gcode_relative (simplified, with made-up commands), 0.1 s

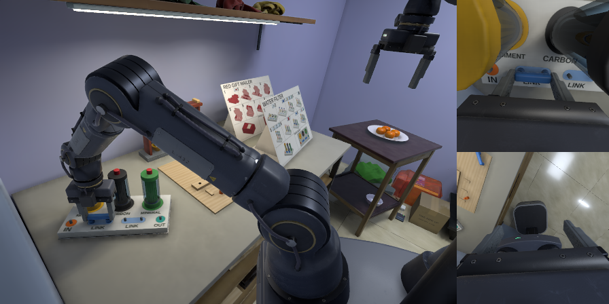R 440 -67 486, 0 0 -100, 0 -100 0, 110. L 215 701 52, 0 0 -100, 25 -97 0, 63. Base. Camera -250 300 603, 86 6 -50, 12 -99 8

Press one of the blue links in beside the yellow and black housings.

T2 G91 G1 X-0.1 Y-0.1 Z-2.8 A0.0 B0.0 C0.0 S52.4
